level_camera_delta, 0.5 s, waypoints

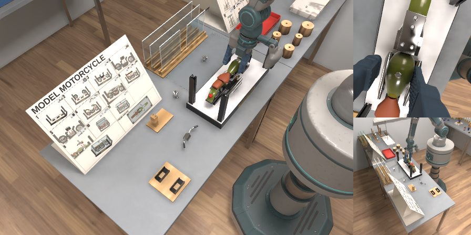R 228 816 764, -2 100 1, 79 2 -62, 51. Base. Camera 1706, -2 83 55, 100 2 0

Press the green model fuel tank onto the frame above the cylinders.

R504490498500500500499 B500500500
